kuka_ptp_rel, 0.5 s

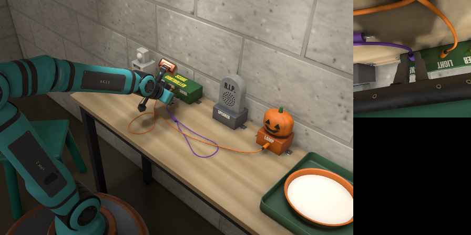R joints 5 -20 139 -8 14 9, 565 -50 35, 73 -9 -68, 12 99 -1, 11. Camera -369 -791 871, 62 49 -61, 61 -79 0

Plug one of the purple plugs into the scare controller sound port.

PTP_REL {A1 0.19, A2 -0.11, A3 -0.03, A4 0.65, A5 0.12, A6 -0.77}
GRIP(0.1)
